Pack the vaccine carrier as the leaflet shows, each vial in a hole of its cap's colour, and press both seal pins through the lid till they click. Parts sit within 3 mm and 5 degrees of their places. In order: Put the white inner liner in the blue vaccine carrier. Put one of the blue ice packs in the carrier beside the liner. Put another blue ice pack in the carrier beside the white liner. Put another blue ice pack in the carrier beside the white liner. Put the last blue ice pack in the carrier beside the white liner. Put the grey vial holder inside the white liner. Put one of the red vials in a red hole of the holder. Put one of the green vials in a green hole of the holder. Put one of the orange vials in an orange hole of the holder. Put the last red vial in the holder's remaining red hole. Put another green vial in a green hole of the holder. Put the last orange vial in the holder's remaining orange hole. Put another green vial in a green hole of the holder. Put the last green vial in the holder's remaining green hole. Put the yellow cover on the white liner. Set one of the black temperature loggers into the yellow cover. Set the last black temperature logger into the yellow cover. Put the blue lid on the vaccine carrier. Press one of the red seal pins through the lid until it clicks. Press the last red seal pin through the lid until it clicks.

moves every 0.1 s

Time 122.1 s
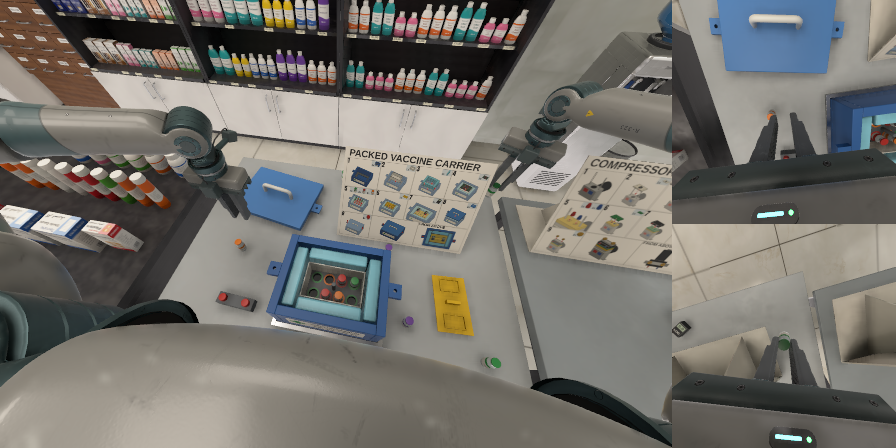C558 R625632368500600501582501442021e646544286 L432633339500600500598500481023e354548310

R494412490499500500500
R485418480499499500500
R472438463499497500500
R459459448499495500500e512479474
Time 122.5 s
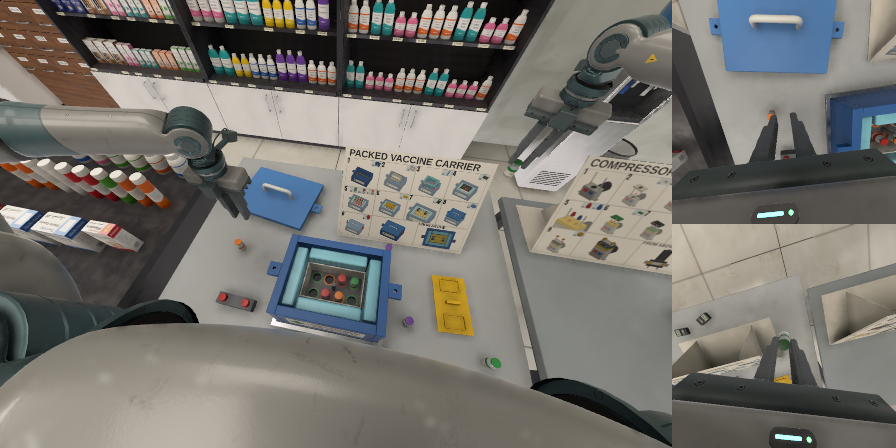C558 R621607363500600501582500443021e648533281 L432633339500600500598500481023e354548310

R448480438499493501500e513488474
R440494435499493501500e510492479
R434502437499493501500e505496489
R429507442499493501500e499496500
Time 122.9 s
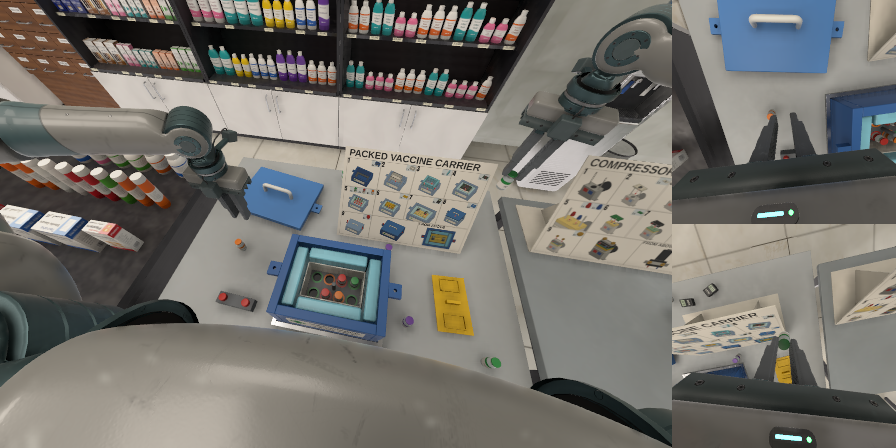C558 R604602345501600501586500449021e651529273 L432633339500600500598500480023e354548311

R424509448499493501500e492495513
R420512454499493502500e484495526
R416514460499493502500
R414516466499493502500
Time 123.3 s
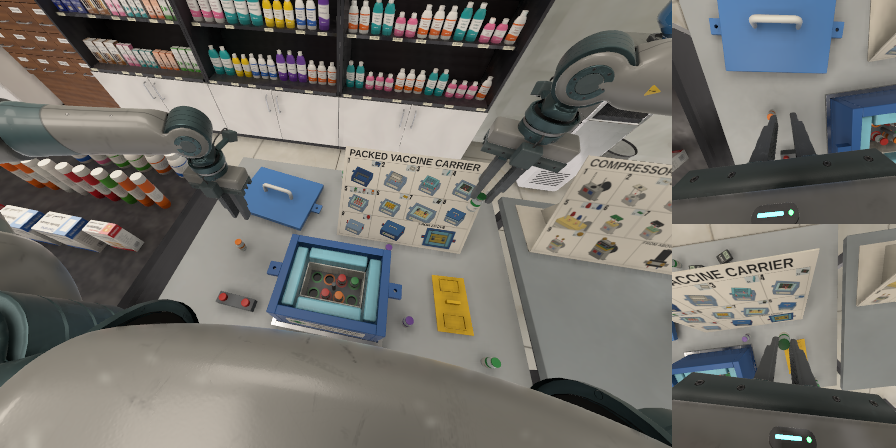C558 R581605331500600501589500455021e648528279 L432633339500600501598500480023e354548311

R413517470499493502500e456497557
R412518473499493501500e448496562
R412518474500493501500
R411518474500493502500
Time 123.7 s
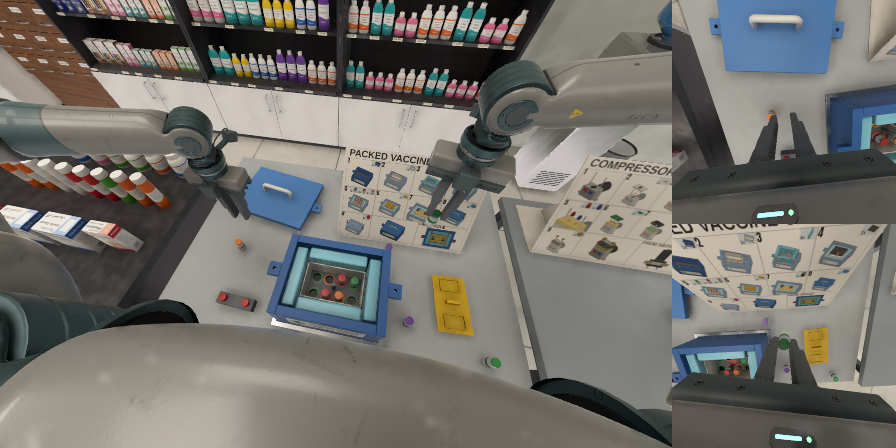C558 R557610324500600501592500461021e633526297 L432634339500600500598500480023e354548310

R411517474500493502500 L500499499
R411517474500492502500e419507558
R412518474500493502500e413508553
R412518475500493502500e409510547
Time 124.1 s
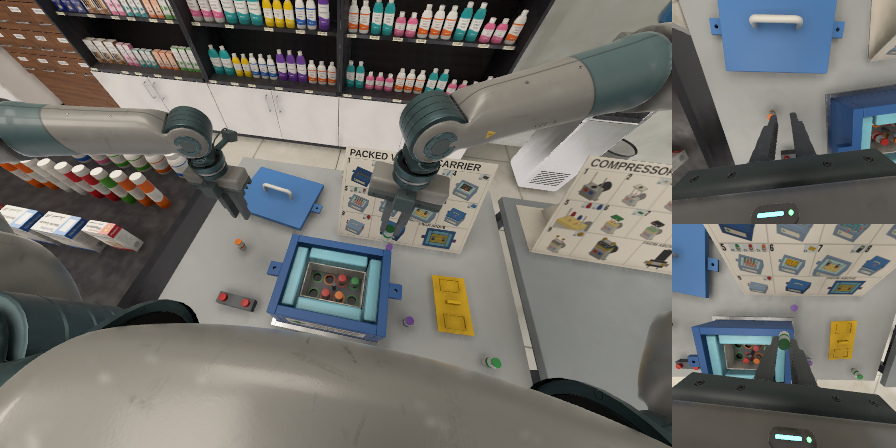C558 R527616316500600501595500469021e609527316 L432633339500600500598500480023e354548310

R412518475500493502500e406512540
R414520475500493502500
R419530476500493502500
R428542478500494501500
